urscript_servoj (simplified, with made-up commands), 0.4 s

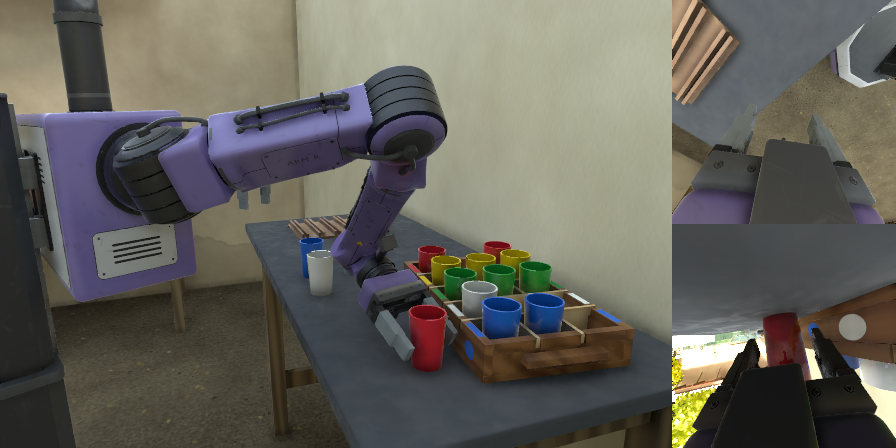R joints 113 45 32 119 -56 -137 41, 372 -408 41, -12 -88 -47, 99 -13 0, 75. L joints 68 62 122 99 -51 -130 6, 512 333 129, 0 0 -100, -96 -26 0, 74. Torso joints 692. Base. Camera -138 -830 384, 61 75 -24, 77 -63 -3
right: servoj([1.9789, 0.7771, 0.5578, 2.0833, -0.9790, -2.3965, 0.7177])
right: rq_move(51)
left: servoj([1.1919, 1.0784, 2.1233, 1.7310, -0.8934, -2.2701, 0.1047])
left: rq_move(53)
set_torso([0.692])
set_base([0.000, 0.000, 0.0000])

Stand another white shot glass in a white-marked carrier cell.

right: servoj([2.2590, 0.7939, 0.5245, 2.1700, -0.7770, -2.4302, 0.6669])
left: servoj([1.1904, 1.0783, 2.1237, 1.7313, -0.8953, -2.2686, 0.1038])
set_base([0.000, 0.000, 0.0002])
